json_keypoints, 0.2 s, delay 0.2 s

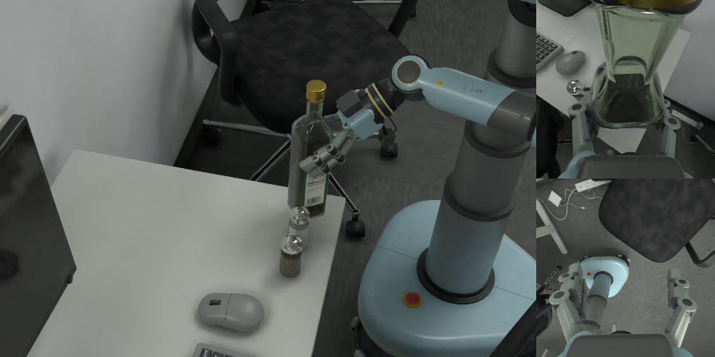R 516 -241 959, 0 0 -100, 0 -100 0, 104. L 290 409 911, 62 53 -57, 65 -76 0, 62. Camera -50 1356 1870, 27 -65 -71, -91 -41 2
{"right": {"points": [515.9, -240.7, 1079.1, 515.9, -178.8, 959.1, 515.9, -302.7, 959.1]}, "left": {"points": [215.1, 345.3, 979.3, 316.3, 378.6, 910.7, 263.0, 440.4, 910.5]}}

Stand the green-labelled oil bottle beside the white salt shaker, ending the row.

{"right": {"points": [515.9, -241.2, 1078.9, 516.0, -179.2, 958.9, 516.0, -303.2, 958.9]}, "left": {"points": [212.9, 344.3, 980.1, 309.9, 382.3, 911.4, 265.4, 434.5, 911.5]}}
